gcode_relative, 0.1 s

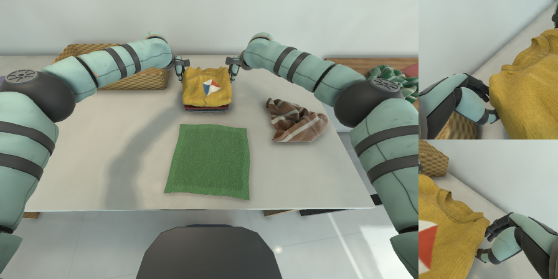R 754 -92 56, 4 25 -97, 100 -1 4, 26, tips 13 20 104, 18 59 105, 3 59 105. L 753 113 56, 5 -15 -99, -100 1 -6, 27, tips 13 -19 104, 18 -59 105, 3 -59 105. Base. Head 0 45. Camera 202 0 467, 51 0 -86, 0 -100 0

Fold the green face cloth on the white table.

T1 G91 G1 X-2.8 Y-6.6 Z9.2 A0.0 B0.0 C0.0 S26.6
T2 G91 G1 X-3.0 Y6.7 Z9.3 A0.0 B0.0 C0.0 S27.3
